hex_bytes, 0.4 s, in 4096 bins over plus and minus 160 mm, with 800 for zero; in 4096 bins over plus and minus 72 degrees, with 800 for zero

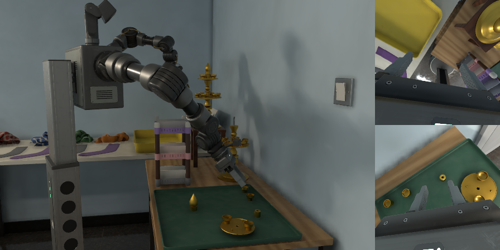R 209 409 1175, 63 77 -14, -22 0 -98, 46. L -106 107 2026, 0 100 0, 51 0 -86, 110. Base. Camera 545, 0 16 99, 100 0 0

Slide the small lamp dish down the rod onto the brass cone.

6DDC6494B6E080594A940800800800800800800000800800800
